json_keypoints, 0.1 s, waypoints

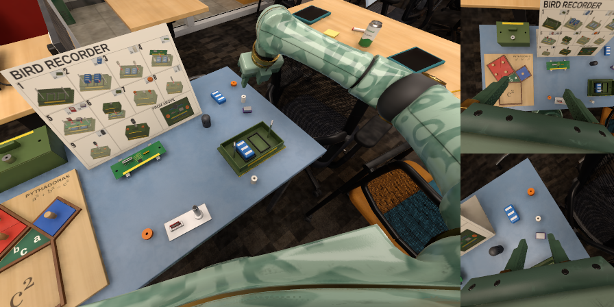R 637 -203 145, 43 3 -90, 7 -100 0, 42. L 371 330 406, 33 5 -94, 14 -99 -1, 110. Base. Camera 149 -16 523, 53 -13 -84, -23 -97 0
{"right": {"points": [585.4, -207.2, 253.6, 634.7, -172.3, 145.4, 639.0, -234.3, 145.2]}, "left": {"points": [332.1, 323.8, 519.4, 380.6, 265.8, 405.8, 361.9, 394.5, 406.6]}, "base": [0.0, 0.0, 0.000]}

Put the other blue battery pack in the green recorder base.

{"right": {"points": [583.4, -206.9, 210.5, 634.1, -172.1, 102.8, 638.3, -234.2, 102.7]}, "left": {"points": [328.7, 324.2, 475.2, 378.8, 266.0, 362.3, 359.2, 394.5, 362.3]}, "base": [0.0, 0.1, 0.000]}
